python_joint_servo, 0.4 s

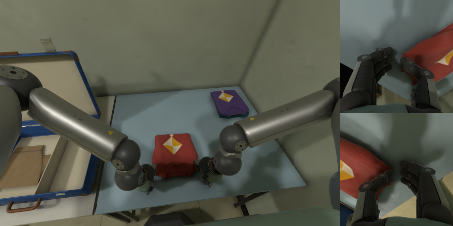R joints 89 46 -124 140 -59 -39 -41, 331 -173 790, 21 11 -97, -78 -58 -23, 17, tips 0 -18 145, 23 16 146, 0 16 146, -23 17 147. L joints 94 15 -126 134 -56 -37 -16, 333 46 791, 24 -17 -96, 77 -56 30, 17, tips 0 18 145, 23 -17 147, 0 -16 146, -23 -16 147. Torso joints 707. Base. Head -7 49. Camera 132 -10 1431, 65 -8 -75, -12 -99 0
right.servo_j([1.555, 0.796, -2.163, 2.450, -1.028, -0.672, -0.721])
right.gripper.move(0.017)
right.move_thumb(0.000, -0.018, 0.145)
right.move_index(0.023, 0.016, 0.146)
right.move_middle(0.000, 0.016, 0.146)
right.move_ring(-0.023, 0.017, 0.147)
left.servo_j([1.643, 0.259, -2.205, 2.341, -0.971, -0.653, -0.281])
left.gripper.move(0.017)
left.move_thumb(0.000, 0.018, 0.145)
left.move_index(0.023, -0.017, 0.147)
left.move_middle(0.000, -0.016, 0.146)
left.move_ring(-0.023, -0.016, 0.147)
torso.move(0.707)
base.move(0.000, 0.000, 0.000)
head.move(-0.120, 0.851)

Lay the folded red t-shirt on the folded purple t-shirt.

right.servo_j([1.583, 0.817, -2.154, 2.439, -1.055, -0.545, -0.734])
right.gripper.move(0.034)
right.move_thumb(0.000, -0.028, 0.145)
right.move_index(0.023, 0.026, 0.146)
right.move_middle(0.000, 0.026, 0.146)
right.move_ring(-0.023, 0.026, 0.147)
left.servo_j([1.662, 0.267, -2.191, 2.343, -0.991, -0.547, -0.284])
left.gripper.move(0.034)
left.move_thumb(0.000, 0.028, 0.145)
left.move_index(0.023, -0.026, 0.147)
left.move_middle(0.000, -0.026, 0.146)
left.move_ring(-0.023, -0.026, 0.147)
head.move(-0.119, 0.849)
